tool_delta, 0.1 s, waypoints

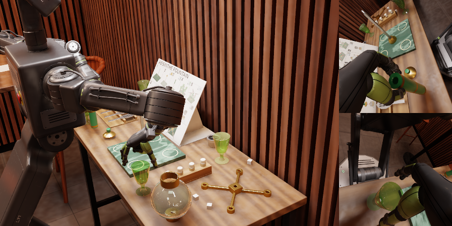R -153 732 1150, 0 100 0, -96 0 29, 96, tips 15 -9 124, 24 103 125, 6 104 125, -10 40 67, -22 39 60. L -409 667 1638, 0 100 0, -70 0 71, 26, tips 15 -24 124, 24 -65 126, 6 -65 125, -10 -41 57, -22 -41 52. Base. Camera 858, -3 43 90, 100 7 0

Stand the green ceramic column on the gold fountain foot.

R500500500500500500499t500500500i500500500m500500500r500500499l500499500 L490374390500500500486t501485497i499507498m500506498r499499499l500499499 B500500500
